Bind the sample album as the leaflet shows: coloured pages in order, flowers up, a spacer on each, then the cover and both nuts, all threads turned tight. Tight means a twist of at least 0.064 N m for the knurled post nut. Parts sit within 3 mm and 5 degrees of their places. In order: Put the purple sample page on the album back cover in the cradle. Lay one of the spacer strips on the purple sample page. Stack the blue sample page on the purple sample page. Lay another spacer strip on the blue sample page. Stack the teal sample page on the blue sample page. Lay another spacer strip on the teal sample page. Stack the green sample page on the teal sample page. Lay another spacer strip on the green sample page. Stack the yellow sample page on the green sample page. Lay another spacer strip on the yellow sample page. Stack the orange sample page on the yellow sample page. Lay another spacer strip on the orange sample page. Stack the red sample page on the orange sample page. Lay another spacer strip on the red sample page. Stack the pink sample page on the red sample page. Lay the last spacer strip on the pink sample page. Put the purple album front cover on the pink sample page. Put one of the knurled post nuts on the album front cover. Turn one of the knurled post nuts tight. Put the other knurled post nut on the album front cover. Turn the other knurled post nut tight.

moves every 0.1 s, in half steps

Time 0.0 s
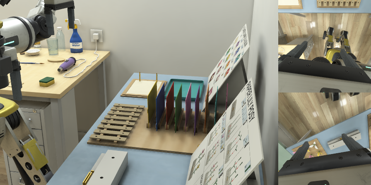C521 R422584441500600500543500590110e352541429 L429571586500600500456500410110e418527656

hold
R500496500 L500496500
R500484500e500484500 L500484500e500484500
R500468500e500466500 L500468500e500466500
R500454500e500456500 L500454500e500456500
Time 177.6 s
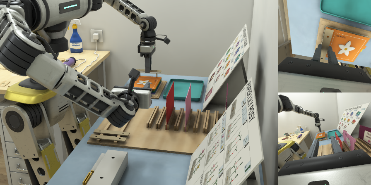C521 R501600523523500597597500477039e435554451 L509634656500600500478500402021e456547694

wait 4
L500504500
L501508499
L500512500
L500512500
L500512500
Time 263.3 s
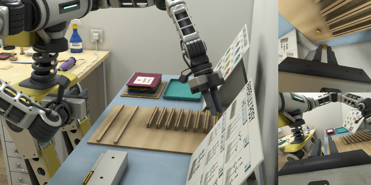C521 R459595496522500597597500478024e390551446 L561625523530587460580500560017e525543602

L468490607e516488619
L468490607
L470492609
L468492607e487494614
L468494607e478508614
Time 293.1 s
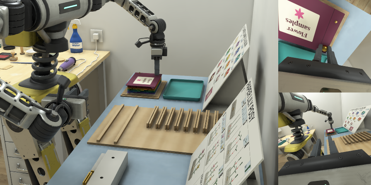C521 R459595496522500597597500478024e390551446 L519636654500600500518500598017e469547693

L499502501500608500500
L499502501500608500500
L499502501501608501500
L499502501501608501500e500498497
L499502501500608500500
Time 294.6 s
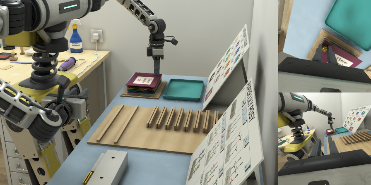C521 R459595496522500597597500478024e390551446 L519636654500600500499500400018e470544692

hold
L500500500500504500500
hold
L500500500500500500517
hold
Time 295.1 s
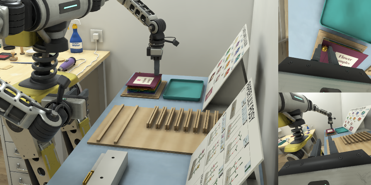C521 R459595496522500597597500478024e390551446 L519636654500600500488500401034e470544692

hold
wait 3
L500498500
L500490500e489506506
L500478500
L500460494500498500500
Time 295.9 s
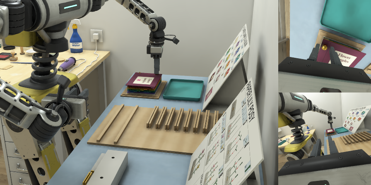C521 R459595496522500597597500478024e390551446 L519633654500600500489500401034e468545693

L501448484500494500500
L506458452499482501500
L510476422499470504500
L513488405500466506500
L513492402499464504500
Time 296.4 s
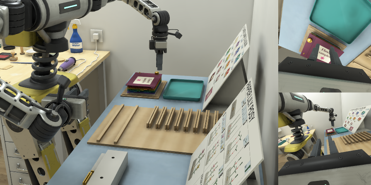C521 R459595496522500597597500478024e390551446 L521625637497600499510500401034e477546690

L510494402497462506500
L512492404497462506500
L513492402499462504500
L513492402499462504500
L512494404496462504500e572506442
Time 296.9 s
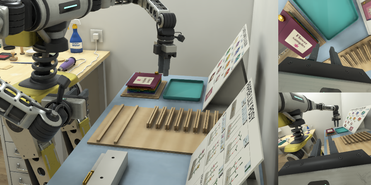C521 R459595496522500597597500478024e390551446 L524623611493600496544499410034e498549678

L513496405496462504500e567502440
L516496405497462503500
L520496407497462503500
L522498408496462504500
L523500410494462503500
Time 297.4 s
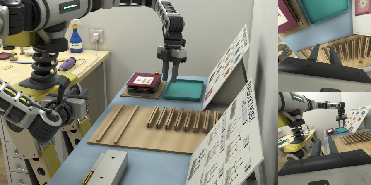C521 R459595496522500597597500478024e390551446 L529622586492599491572500431034e515551661

L526502412496462501500
L527502414496462501500
L529504415494464500500
L530504417494464500500e524504434
L531506418494462500500
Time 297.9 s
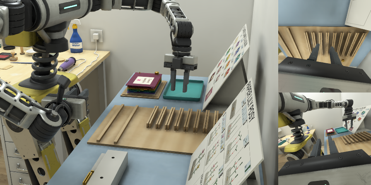C521 R459595496522500597597500478024e390551446 L536623563495599485592499460034e523553642

L534506418494462500500
L534506418493464501500
L534506418494464500500
L533508420494462500500
L534508418494462500500
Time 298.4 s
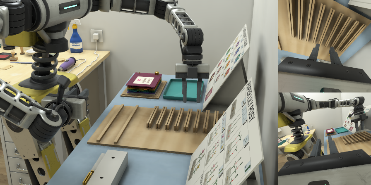C521 R459595496522500597597500478024e390551446 L545625541500598479600499494034e526556622

L534506418494464500500
L533506420494464500500
L534510421494464500500
L534518424494466500500
L526534441496476499500
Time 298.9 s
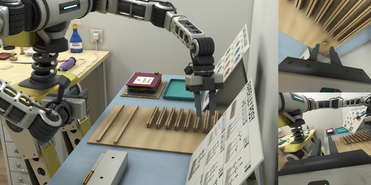C521 R459595496522500597597500478024e390551446 L554628519506597475597501526034e523560600

L516548462499486499500
L509544480
L504530490
L503514497
hold
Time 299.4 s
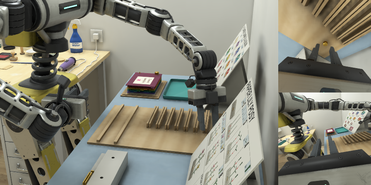C521 R459595496522500597597500478024e390551446 L555636515507597475596500529034e518565590

hold
hold
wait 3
L501504499500498500500
L503510497500494500500
L503522492500488500500
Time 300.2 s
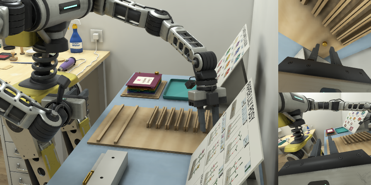C521 R459595496522500597597500478024e390551446 L556638515508597476595500532034e518565590

L506530489500484500500
L506534489500484500500
L506532489500484500500
L504524490500488500500
L503514494499492499500
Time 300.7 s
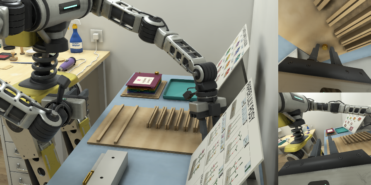C521 R459595496522500597597500478024e390551446 L557645512511597477590500544034e511570581

L503506497
hold
L500502500
hold
hold
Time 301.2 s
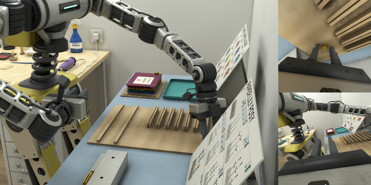C521 R459595496522500597597500478024e390551446 L557646512512597477589500545034e511570581

L500502500500500500466
hold
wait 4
L500500500
L499492501
L497478503
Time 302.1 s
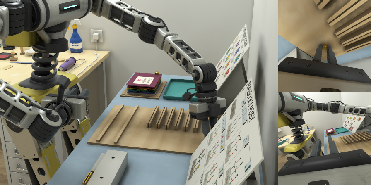C521 R459595496522500597597500478024e390551446 L557645512512597477589500545017e512570582

L497454506
L496434510
L494420525
L490420547501500501500
L484444575
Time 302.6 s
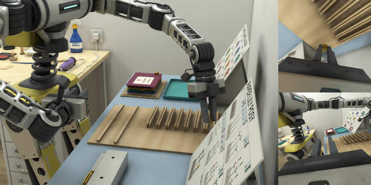C521 R459595496522500597597500478024e390551446 L556628518512596477589500545017e521560596

L478474597
L475490609
L475492612e509480617
L475492612
L473492612
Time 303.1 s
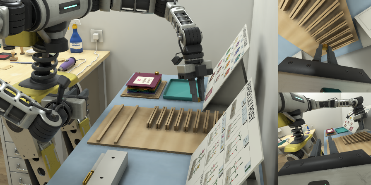C521 R459595496522500597597500478024e390551446 L550623546512596477589500546017e526554627

L471492610
L471494610
L467496609
L464496609
L461498609
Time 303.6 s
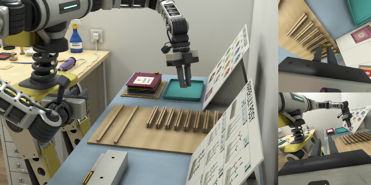C521 R459595496522500597597500478024e390551446 L541621575512596477589500546017e518552656

L458500606
L454500604
L453500603
L451500602
L447502600
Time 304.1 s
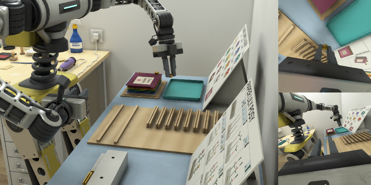C521 R459595496522500597597500478024e390551446 L529621602512597477589500545017e497549680

L444502600
L446502599
L447502600e375480545
L447502600e368484532
L446500599
